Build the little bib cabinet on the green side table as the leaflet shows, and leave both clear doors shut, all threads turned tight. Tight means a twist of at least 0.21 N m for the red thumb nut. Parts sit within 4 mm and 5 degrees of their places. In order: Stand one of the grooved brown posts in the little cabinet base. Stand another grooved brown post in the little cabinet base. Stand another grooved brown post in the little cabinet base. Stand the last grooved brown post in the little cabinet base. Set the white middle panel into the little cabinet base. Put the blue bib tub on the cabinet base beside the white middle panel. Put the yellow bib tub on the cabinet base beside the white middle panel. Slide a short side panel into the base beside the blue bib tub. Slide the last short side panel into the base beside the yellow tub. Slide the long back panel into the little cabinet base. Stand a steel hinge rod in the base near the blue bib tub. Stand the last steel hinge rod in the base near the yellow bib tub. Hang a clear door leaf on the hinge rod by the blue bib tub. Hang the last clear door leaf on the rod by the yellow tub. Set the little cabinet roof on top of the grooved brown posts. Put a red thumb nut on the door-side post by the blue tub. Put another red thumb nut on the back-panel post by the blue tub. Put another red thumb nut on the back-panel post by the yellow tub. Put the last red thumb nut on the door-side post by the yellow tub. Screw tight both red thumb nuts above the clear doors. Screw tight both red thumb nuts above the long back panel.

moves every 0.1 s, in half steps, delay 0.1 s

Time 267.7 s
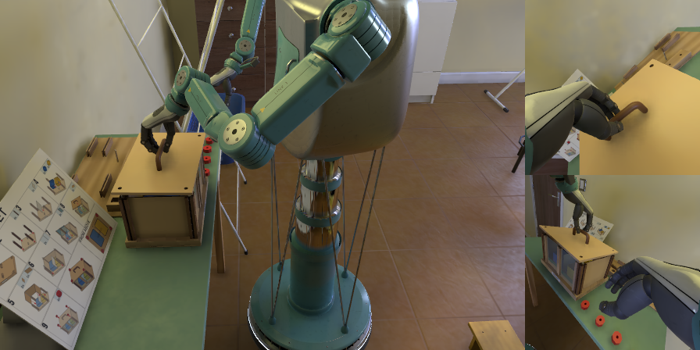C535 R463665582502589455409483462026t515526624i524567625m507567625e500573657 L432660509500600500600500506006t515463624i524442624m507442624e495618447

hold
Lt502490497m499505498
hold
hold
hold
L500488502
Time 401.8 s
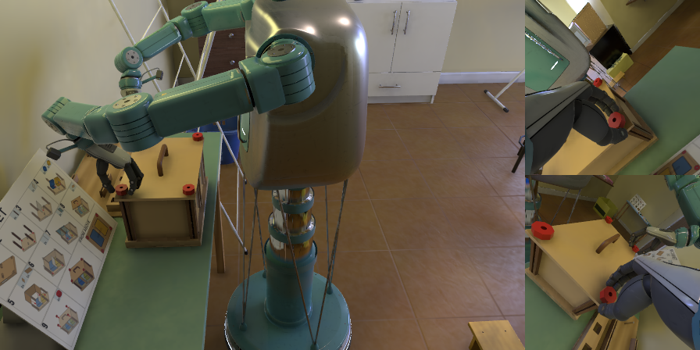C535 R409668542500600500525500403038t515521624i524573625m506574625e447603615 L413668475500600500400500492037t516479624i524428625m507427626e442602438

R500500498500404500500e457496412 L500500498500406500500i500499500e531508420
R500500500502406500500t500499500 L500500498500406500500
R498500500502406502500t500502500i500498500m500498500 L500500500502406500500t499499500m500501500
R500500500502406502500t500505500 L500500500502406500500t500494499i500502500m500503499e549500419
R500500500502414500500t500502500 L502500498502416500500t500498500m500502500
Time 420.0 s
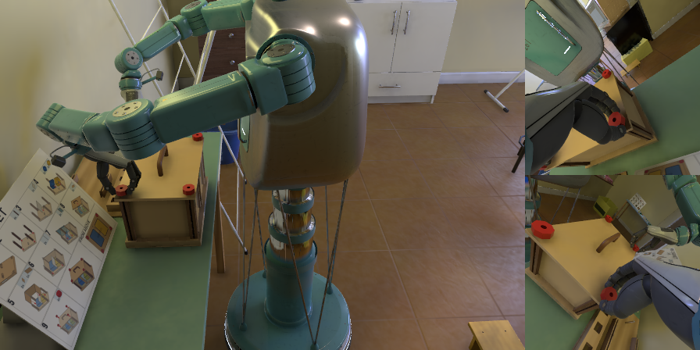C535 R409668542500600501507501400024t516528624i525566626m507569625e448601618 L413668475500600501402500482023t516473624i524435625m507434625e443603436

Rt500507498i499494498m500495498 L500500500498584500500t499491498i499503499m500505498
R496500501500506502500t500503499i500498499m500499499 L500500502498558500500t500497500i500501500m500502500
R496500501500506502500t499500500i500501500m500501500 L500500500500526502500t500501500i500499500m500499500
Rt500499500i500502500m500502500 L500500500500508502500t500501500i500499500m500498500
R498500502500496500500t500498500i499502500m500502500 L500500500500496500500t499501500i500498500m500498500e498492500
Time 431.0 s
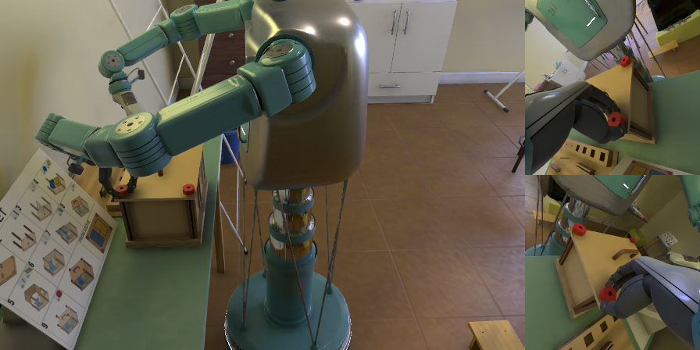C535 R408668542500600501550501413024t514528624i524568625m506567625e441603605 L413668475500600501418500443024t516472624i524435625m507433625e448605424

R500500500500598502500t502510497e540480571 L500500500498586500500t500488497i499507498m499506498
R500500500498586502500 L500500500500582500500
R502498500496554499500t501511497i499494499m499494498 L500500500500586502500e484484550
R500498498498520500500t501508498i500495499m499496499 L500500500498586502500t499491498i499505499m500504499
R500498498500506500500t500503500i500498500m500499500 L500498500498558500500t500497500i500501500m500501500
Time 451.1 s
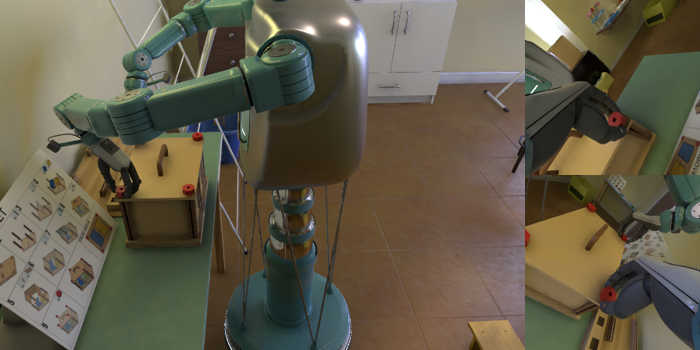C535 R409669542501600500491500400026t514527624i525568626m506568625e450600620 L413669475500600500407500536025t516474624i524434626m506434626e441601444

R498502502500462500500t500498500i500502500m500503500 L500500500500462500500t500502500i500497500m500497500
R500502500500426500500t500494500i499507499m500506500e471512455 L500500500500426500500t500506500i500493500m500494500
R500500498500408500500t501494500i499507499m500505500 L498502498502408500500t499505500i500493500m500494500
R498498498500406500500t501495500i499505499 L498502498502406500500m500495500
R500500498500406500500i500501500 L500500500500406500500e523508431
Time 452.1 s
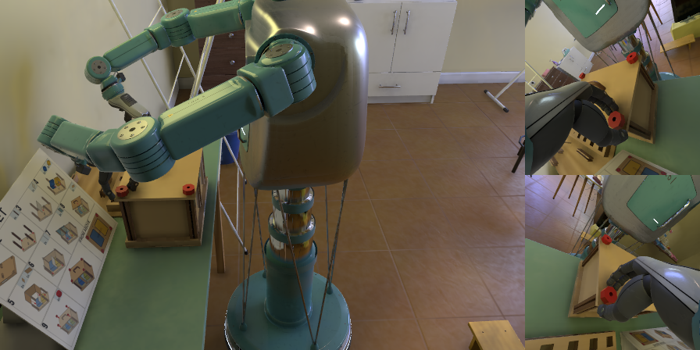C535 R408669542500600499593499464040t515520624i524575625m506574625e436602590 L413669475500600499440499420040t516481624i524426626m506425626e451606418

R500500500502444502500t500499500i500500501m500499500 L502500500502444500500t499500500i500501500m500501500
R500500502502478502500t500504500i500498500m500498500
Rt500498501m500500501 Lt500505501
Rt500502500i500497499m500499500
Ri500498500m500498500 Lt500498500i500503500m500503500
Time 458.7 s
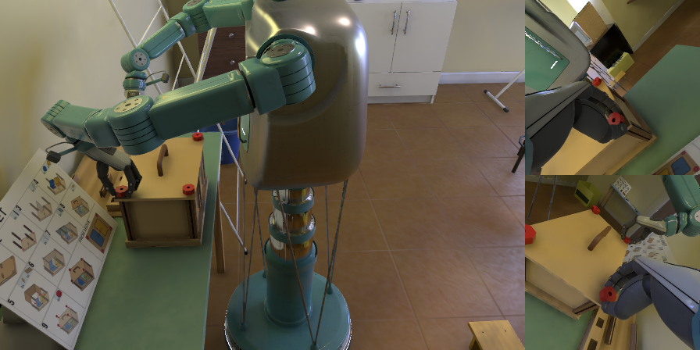C535 R409669542500600500496500400023t512528623i524566625m506566625e449600619 L413669474501600500400501500022t519472624i523435625m506435625e443604440

Lt491485495
R498500502500498500500t510515496m500493497 L502500502500500500500
R498500502502480500500 L502500502500480500500e502494486
R498500502500460500500 L502500502500458500500t490485495
R500500502500448500500 L500500502500448500500
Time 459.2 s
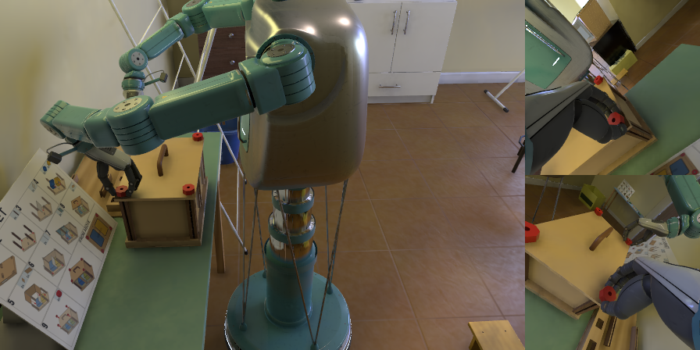C535 R408669542501600500510500400023t515528624i524567625m506566625e448601617 L413669474500600500401500485022t517472624i523435625m506434625e443603437

R500500500500450500500t505512497i499492498m500495499 L502500502500450500500t494489497i500503499m500506498
R502500500500468500500t499504499i500496499m500499500 L501498504500468500500t501496499i500501500m500503499
Rt496499500i501500500m500502500 L499498506502486500500t505501500i500499500m500501500
Rt495499500i500501500m500503500 Lt505501500i500497500m499500500
Rt496498500i500501500m500503500 L500500502t503501500i500497500m499499500
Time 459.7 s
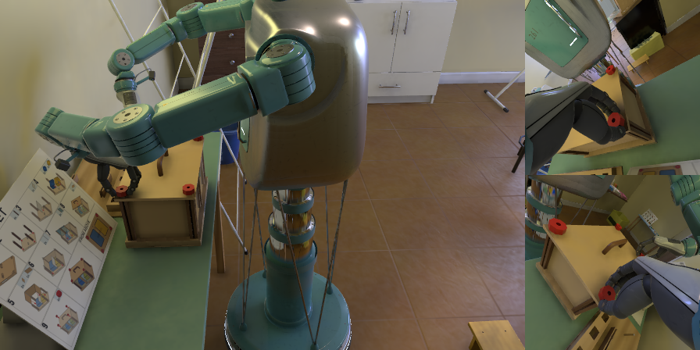C535 R408669542500600500533500406025t516527624i524568625m506566625e445603612 L413669475501600500407501462025t516474624i524435625m507433625e445604432

Rt498497500i500502500m500503500 Lt501501500i499497500m500498500
Rt500494500i500505500m500506500 Lt500505500i499494501m500494500
Rt501494500i500506500m501507500 Lt499507500i500494501m500494500
Rt501495500i500504500 Lt499505500i501495500
Lt499503500m500498500
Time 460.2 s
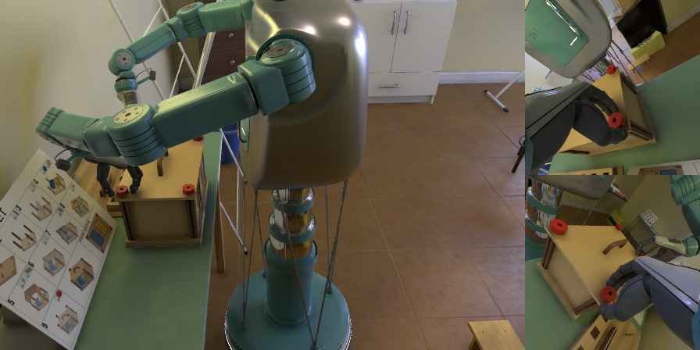C535 R408669542500600500533500406038t514521624i524574625m506574625e445603612 L413669475500600500408501462038t517480624i523427626m506427625e445605432

Lt499501500
Li500499500
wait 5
L500498500
hold
hold
hold
R500490500e498488502 L500494500
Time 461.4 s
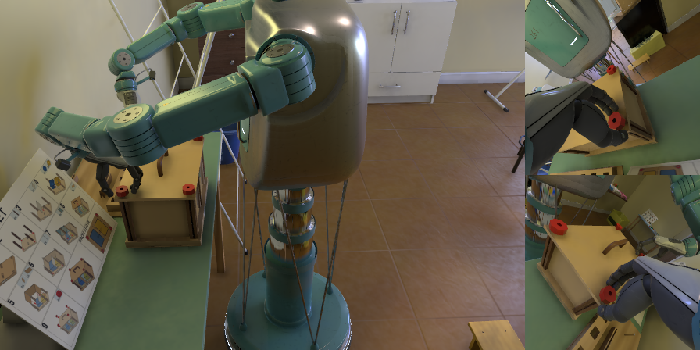C535 R408669542500600500533500406041t515519624i524575625m507575625e445603612 L413669475500600500408501462041t516481624i524426625m506426625e445604432

R500482500t500496501i500503500m500503501 L500484500t499503500i500497500m500497500
R500472502500506500500t500491501i500508500m500508501 L500470500t499508500i500491500m500491500
R500470500500512500500t500491500i500509500m500509500 L500458502t500509500i500491500m500491500
R500474500500522500500 L500452502
R500484500500530500500 L500456500t500503500
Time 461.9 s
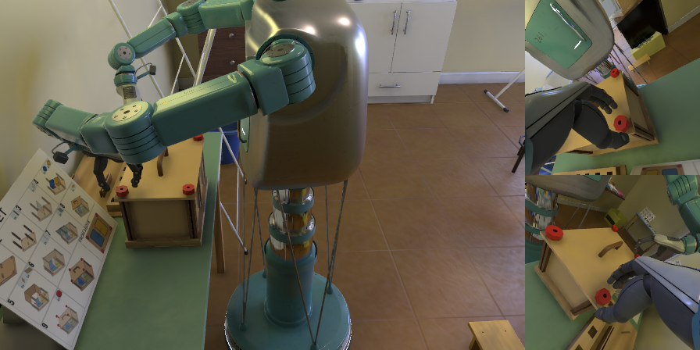C535 R408663542500600500527500404057t514511625i524583626m507583625e446598615 L413661475500600500408500462056t515489624i524417625m506417625e445601430

R500490500500536500500 L500466498
R500492500500538500500 L500478500
R500492500500538500500e513482522
R500492500500536500500e511480520 L500496500
R500492500500538500500e511482518 Le498492500
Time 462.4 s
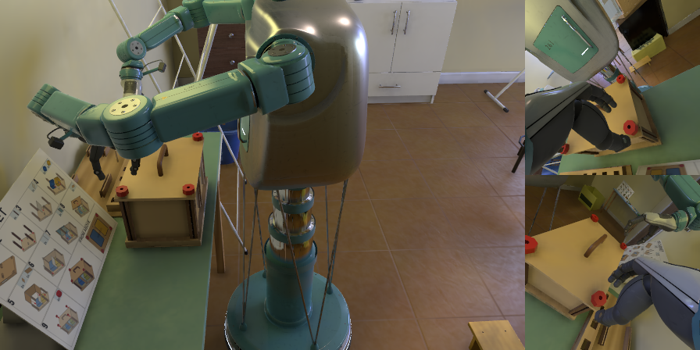C535 R408660542500600500494500400060t515510624i524584625m507585625e449595621 L413655475500600500408500462059t515491624i524416625m506416625e444599429

R500494500500538500500e510484516
R502494500500538500500
R500492500500538500500
R500492500500538500500
R500494500500538500500
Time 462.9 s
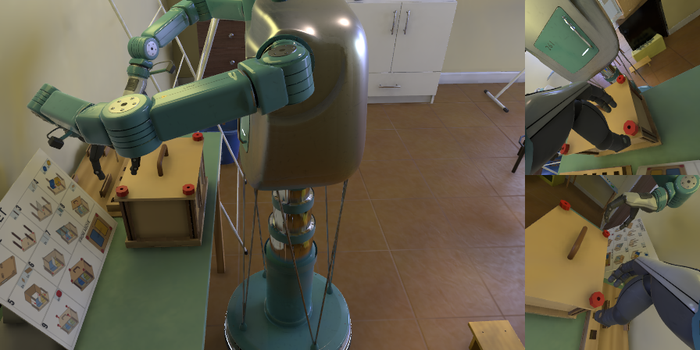C535 R408658542500600501464500407060t515510624i524584625m507585625e451591624 L413655475500600500408501462059t515491624i524416625m506416625e444598428

R500492500498538500500
R500492500498538500500
R500494500500538500500
R500494500500538500500
R500492500500536500500e497502495
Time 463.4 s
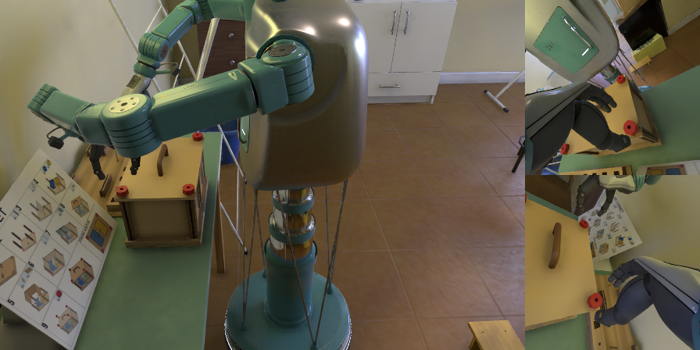C535 R408656542500600500432500427060t515510624i524584625m507585625e453593625 L413655475500600500408500462059t515491624i524416625m506416625e444598428

R500494500500534500500
R500494500500526500500
R500498500500518500500
hold
R500498498
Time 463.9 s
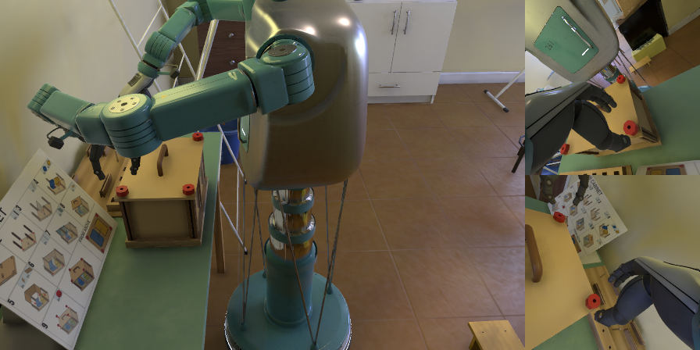C535 R408655542500600500417500445060t515510624i524584625m507585625e452593624 L413655475500600500408500462059t515491624i524416625m506416625e444598429

hold
R500500500
B499500500
B493500500
B483500500
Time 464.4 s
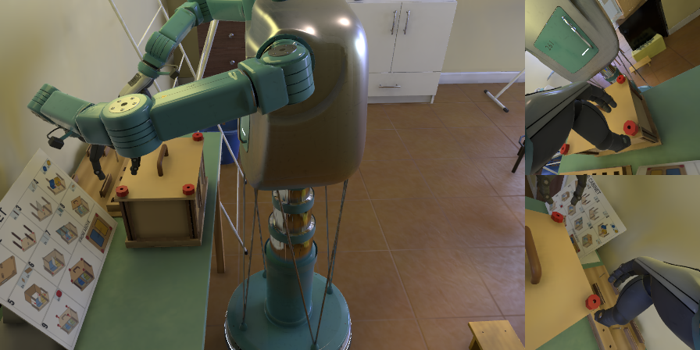C535 R408655542500600500416500445060t515510624i524584625m507585625e452593624 L413655475501600500408501462059t515491624i524416625m506416625e444598429

B471500500
B460500500
B450500500
B444500500
B439500500
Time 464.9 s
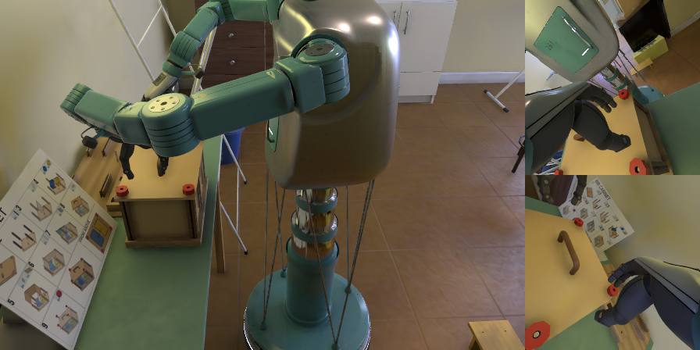C535 R432655543500600500416500445060t515510624i524584625m507585625e476593625 L437655476501600500408501462059t515491624i524416625m506416625e468598430

B437500500
B438500500
B441499500
B446499500
B453500500
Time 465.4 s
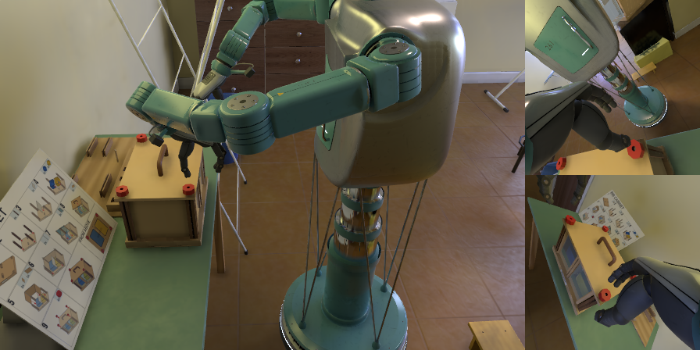C535 R463655545500600500416500445060t515510624i524584625m507585625e503593627 L468655478500600500408500462059t515491624i524416625m506416625e496598432

B462500500
B473500500
B485500500
hold
hold
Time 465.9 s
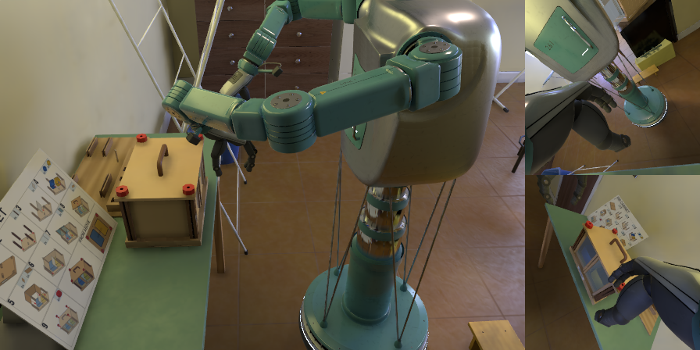C535 R479655546499600500416500445060t515510624i524584625m507585625e522593628 L484655479500600500408500462059t515491624i524416625m506416625e515598433

hold
hold
hold
hold
hold
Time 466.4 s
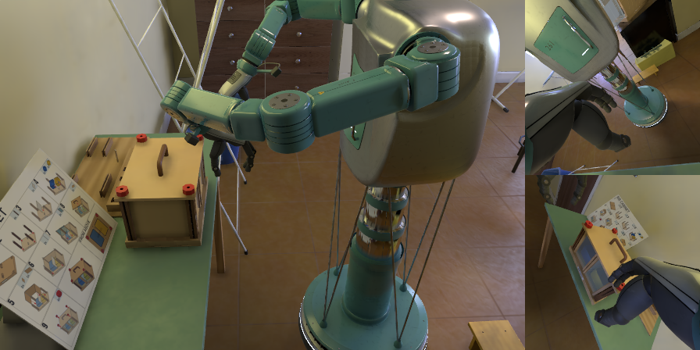C535 R479655546500600500416500445060t515510624i524584625m507585625e522593628 L483655479500600500408500462059t515491624i524416625m506416625e515598433

hold
hold
hold
hold
hold
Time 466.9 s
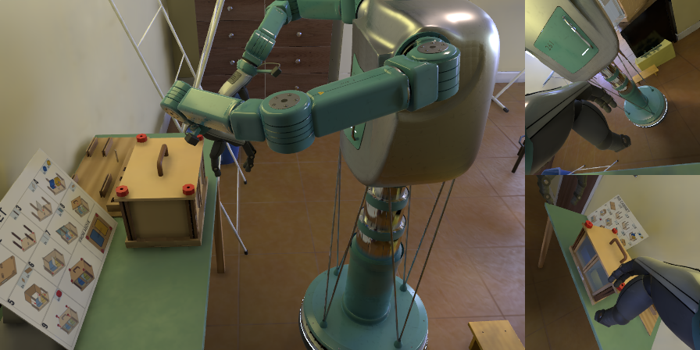C535 R479655546500600500416500445060t515510624i524584625m507585625e522593628 L483655479500600500408500462059t515491624i524416625m506416625e515598433

hold
hold
hold
hold
